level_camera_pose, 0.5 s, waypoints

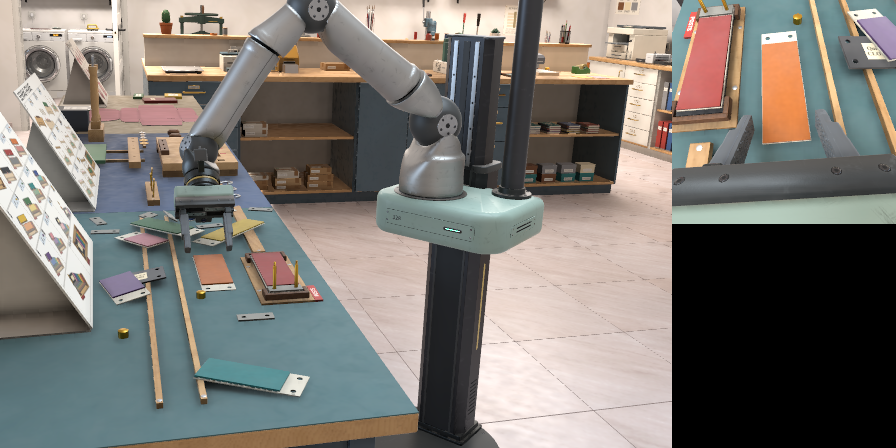R -222 442 1363, 19 65 -74, -97 0 -26, 65. Camera 471, 1 28 96, 100 -4 0
R445611591519565426403500474065

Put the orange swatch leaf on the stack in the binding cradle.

R450602569505599484404501474065
